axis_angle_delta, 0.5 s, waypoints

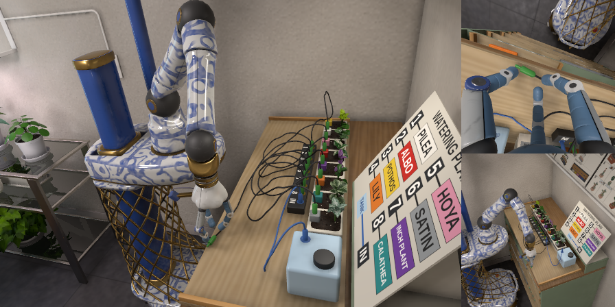R 313 -302 50, -1 1 -100, 20 98 1, 34, tips 0 -45 146, 13 7 147, -13 7 146. Base. Camera 619 -920 661, -31 81 -50, 95 29 -11

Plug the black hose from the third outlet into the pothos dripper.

position: -0.1 0.0 -1.9; rotation: -0.16 -0.32 -0.93 1.2; gripper: 3.4; index: 0.0 0.0 0.0; middle: 0.0 0.0 0.0
base: 0.0 0.0 0.0
